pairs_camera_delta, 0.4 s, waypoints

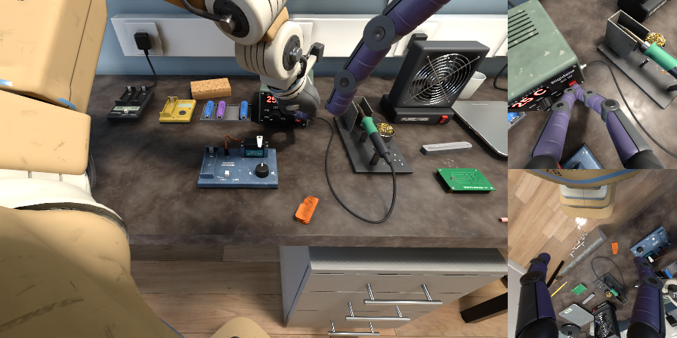R 115 -16 139, 0 70 72, -70 -51 50, 126, tips 0 -74 146, 0 74 147. L 117 -110 513, 41 19 89, 76 47 -45, 0, tips 0 -20 140, 0 -28 157. Camera 1100, 0 -69 -72

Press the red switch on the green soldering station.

R: position x=+1 y=-1 z=+1 rotation rx=-0.1 ry=+0.0 rz=+0.0 | L: position x=+1 y=+2 z=-5 rotation rx=+0.2 ry=+0.4 rz=+0.1 thumb thumb_x=+0 thumb_y=-13 thumb_z=-12 index index_x=+0 index_y=+22 index_z=-3
